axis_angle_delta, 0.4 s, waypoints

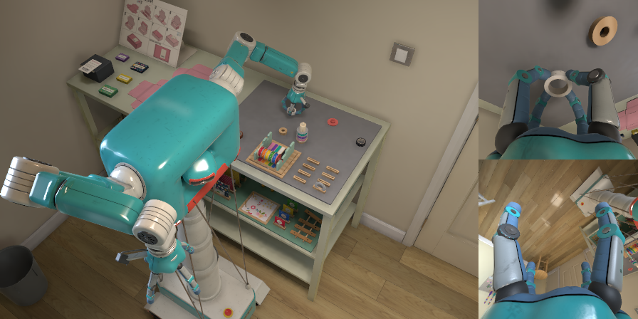R 317 -385 509, 0 0 -100, 0 100 0, 126, tips 0 -73 123, 72 0 123, 0 72 123, -72 0 123. L 65 680 62, -15 -9 -98, 22 -97 5, 34, tips 0 24 121, 24 0 122, 0 -24 122, -24 0 122. Base. Camera 733 -674 1443, -38 53 -75, 83 55 -3

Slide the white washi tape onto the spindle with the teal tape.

right position: 0.0 0.0 0.0; index: 0.0 0.0 0.0; middle: 0.0 0.0 0.0; ring: 0.0 0.0 0.0
left position: 8.8 -8.0 8.3; rotation: 0.24 -0.55 -0.80 16.8; gripper: 2.0; thumb: 0.0 -2.0 -1.0; index: -3.2 0.0 -2.0; middle: 0.0 3.0 -1.8; ring: 3.2 0.0 -1.9
base: 0.0 0.0 0.0
